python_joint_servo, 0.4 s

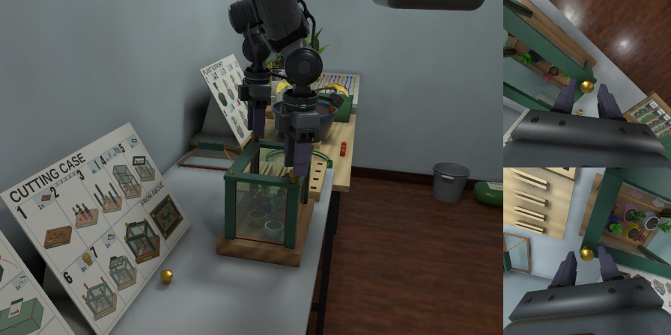R joints 74 18 -106 104 -73 -20 154, 354 -52 226, 0 0 -100, -37 93 0, 42. L joints 84 39 -129 132 -58 -31 -161, 243 193 227, 0 0 -100, -39 92 0, 42. Torso joints 658. Base. Camera 244 1056 571, 10 -92 -38, -99 -12 3
right.servo_j([1.291, 0.318, -1.848, 1.822, -1.281, -0.351, 2.687])
right.gripper.move(0.042)
left.servo_j([1.469, 0.678, -2.257, 2.307, -1.016, -0.543, -2.812])
left.gripper.move(0.042)
torso.move(0.658)
base.move(0.000, 0.000, 0.000)

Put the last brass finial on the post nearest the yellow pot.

right.servo_j([1.379, 0.317, -1.877, 1.902, -1.277, -0.294, 2.085])
left.servo_j([1.531, 0.762, -2.201, 2.282, -1.063, -0.427, -2.474])
